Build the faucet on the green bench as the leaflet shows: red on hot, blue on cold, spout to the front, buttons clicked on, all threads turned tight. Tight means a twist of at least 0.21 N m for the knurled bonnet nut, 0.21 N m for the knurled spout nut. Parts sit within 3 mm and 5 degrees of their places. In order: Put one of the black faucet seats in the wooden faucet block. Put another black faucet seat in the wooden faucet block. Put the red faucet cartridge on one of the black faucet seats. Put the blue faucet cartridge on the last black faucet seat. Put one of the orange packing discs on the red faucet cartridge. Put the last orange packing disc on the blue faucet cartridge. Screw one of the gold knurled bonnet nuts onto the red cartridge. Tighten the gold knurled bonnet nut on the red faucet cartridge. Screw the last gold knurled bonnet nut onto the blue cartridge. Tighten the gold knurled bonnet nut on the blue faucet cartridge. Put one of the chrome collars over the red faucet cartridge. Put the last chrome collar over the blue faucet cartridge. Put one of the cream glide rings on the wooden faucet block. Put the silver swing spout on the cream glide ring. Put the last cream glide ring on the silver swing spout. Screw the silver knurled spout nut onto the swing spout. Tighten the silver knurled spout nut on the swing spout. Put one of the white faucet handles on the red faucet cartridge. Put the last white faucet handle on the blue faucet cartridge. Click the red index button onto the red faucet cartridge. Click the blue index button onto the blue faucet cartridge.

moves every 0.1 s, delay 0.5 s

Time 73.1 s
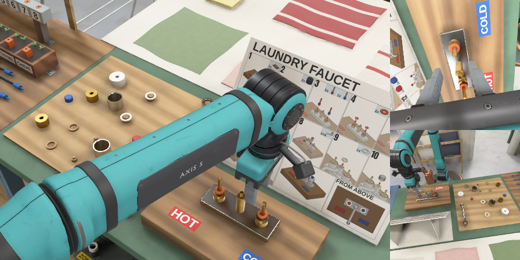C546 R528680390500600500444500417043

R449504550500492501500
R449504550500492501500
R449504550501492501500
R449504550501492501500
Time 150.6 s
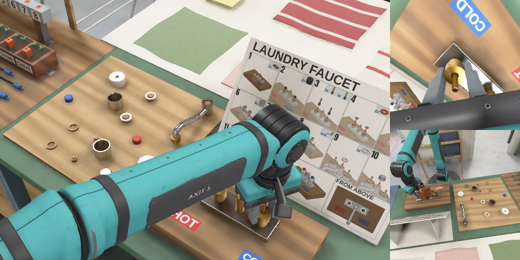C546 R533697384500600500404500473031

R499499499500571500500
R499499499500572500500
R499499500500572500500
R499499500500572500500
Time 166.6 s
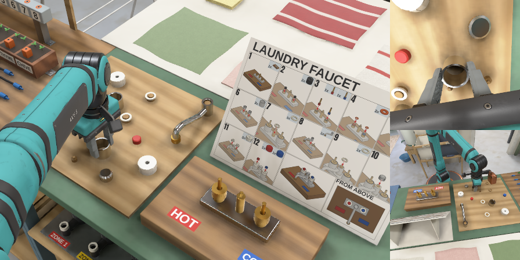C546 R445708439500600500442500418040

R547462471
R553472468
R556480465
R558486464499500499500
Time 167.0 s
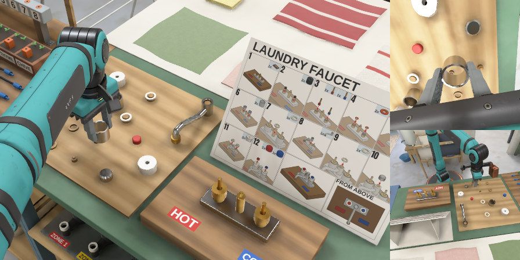C546 R446692438500600501442500418040

R559490464
R559491464
R559492464
R559492464
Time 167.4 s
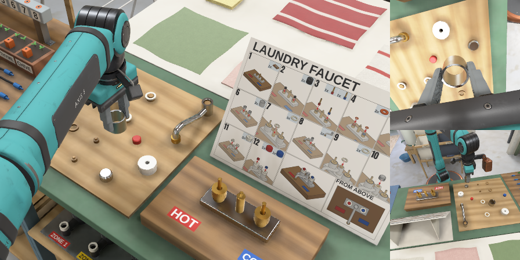C546 R460678430499600501442500418040

R560493463
R559494464
R556498465
R549503469
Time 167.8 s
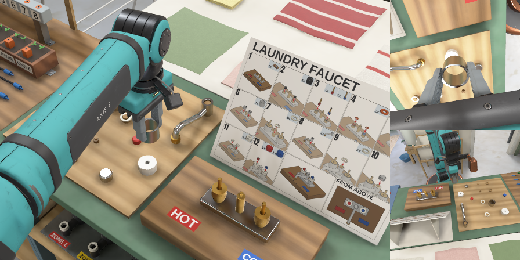C546 R479674419499600500442500418040

R537508477
R524512485
R512510492
hold
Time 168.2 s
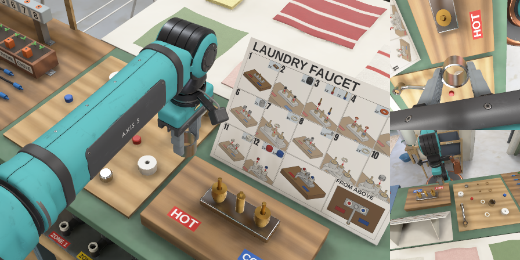C546 R498671408499600501442500418040

hold
hold
hold
hold
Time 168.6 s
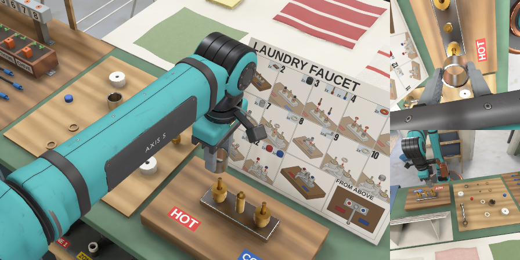C546 R512673399499600500442500418040

hold
R499499500
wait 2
R498508499
R498518499
R498528499
R499533499
R499535499
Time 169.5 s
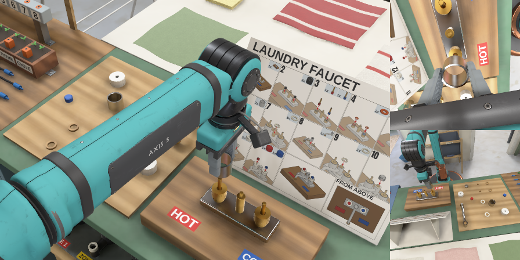C546 R513675399500600500442500418040

R499535499
R499534499
R500530499
R500523499
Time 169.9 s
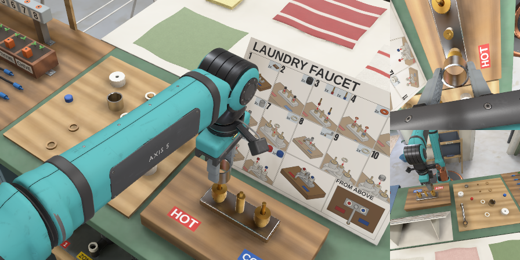C546 R513681399500600500442500418040

R500514499
hold
R499502500500500500510
hold
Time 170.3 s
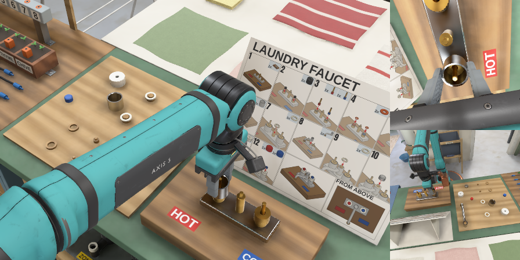C546 R513693399500600500442500418040

hold
hold
hold
hold
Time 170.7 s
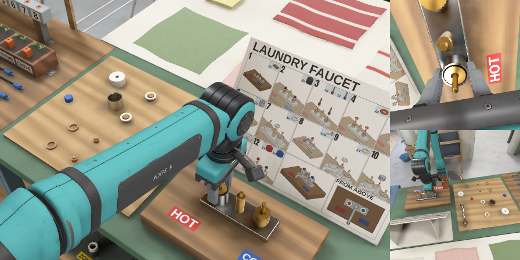C546 R513697399500600500442500418040

R499488499
R499477500
R497459502
R493449507500500500503
R482452521
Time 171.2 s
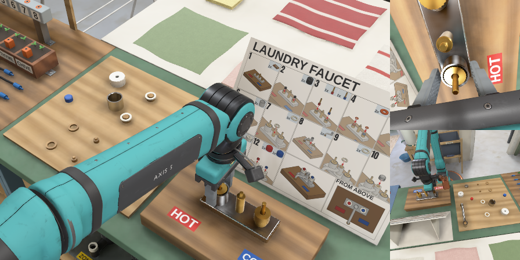C546 R513698399500600500442500418050

R470463536
R460480549
R455492556
R453500557
